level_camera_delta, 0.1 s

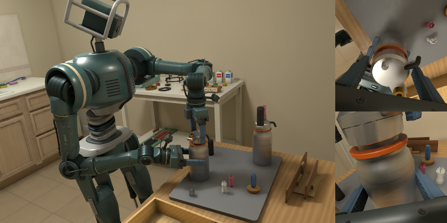R 80 528 977, 98 16 6, 6 0 -100, 75. L 75 436 975, -2 100 -1, 27 0 -96, 78. Base. Camera 631, -3 32 95, 100 9 0

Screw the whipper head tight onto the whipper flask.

R500499500500500500490 L500500500500500500460 B500500500
